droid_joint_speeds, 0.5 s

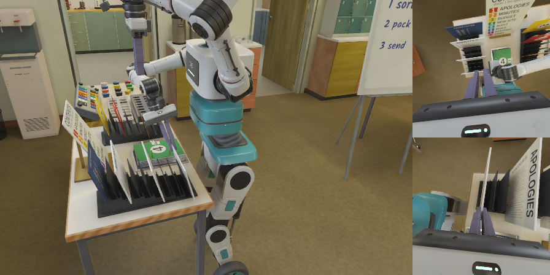R joints 74 9 -85 109 -93 73 7, 257 126 940, -25 38 -89, 97 6 -24, 4. L joints 150 31 -111 94 -40 101 -118, 361 146 1267, 0 0 -100, 6 -100 0, 14. Torso joints 398. Base. Camera 425 1107 1540, -26 -83 -49, -96 29 3

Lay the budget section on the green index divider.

[0.11, 0.00, 0.14, 0.00, 0.15, 0.09, 0.02, 1.00, 0.00, 0.00, 0.00, 0.00, 0.00, 0.00, 0.00, 0.89, 0.000, 0.000, 0.000, 0.000]
